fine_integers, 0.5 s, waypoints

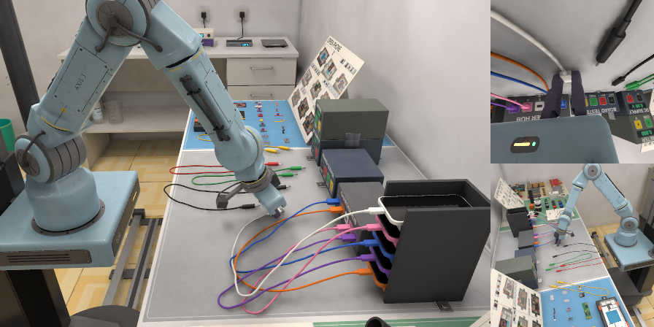R 554 -49 16, 39 16 -91, -38 93 0, 14. Base. Camera 461 -761 532, 4 87 -48, 100 -4 0
55364,-4921,1577,-5234,26617,1178,1446,0,0,0

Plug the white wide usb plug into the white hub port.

59821,-7866,6524,-2634,26931,593,0,4,13,0
